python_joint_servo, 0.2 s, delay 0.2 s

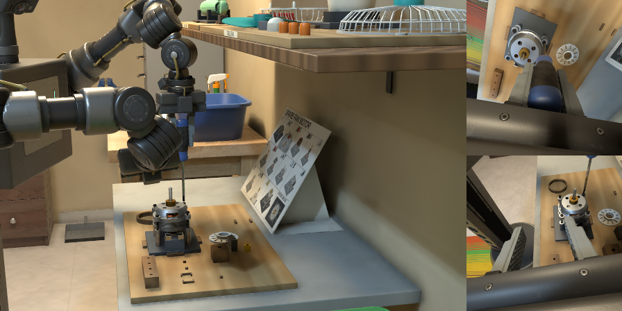R joints 103 57 -101 99 -52 63 -143, 459 -242 239, -34 81 -47, 90 42 7, 52. L joints 126 -3 -108 89 -70 36 120, 487 -12 255, 0 0 -100, 89 47 0, 29. Torso joints 682. Base. Camera 822 -1457 558, -14 96 -22, 99 14 -1
right.servo_j([1.803, 1.003, -1.769, 1.724, -0.913, 1.103, -2.494])
right.gripper.move(0.052)
left.servo_j([2.206, -0.047, -1.885, 1.558, -1.228, 0.636, 2.100])
left.gripper.move(0.029)
torso.move(0.682)
base.move(0.000, 0.000, 0.000)

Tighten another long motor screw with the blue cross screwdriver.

right.servo_j([1.805, 1.003, -1.770, 1.721, -0.915, 1.105, -2.495])
left.servo_j([2.254, -0.070, -1.981, 1.576, -1.107, 0.678, 1.539])
left.gripper.move(0.001)
torso.move(0.681)
